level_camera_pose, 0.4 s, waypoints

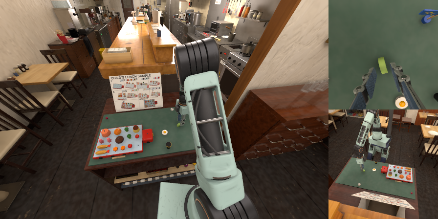R 121 640 509, 0 100 0, 32 0 -95, 37. Base. Camera 707, 0 71 70, 100 0 0
R530660377500600500532500405037 B500500500

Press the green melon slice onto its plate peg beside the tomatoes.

R530667377500600500532500405037 B500499500
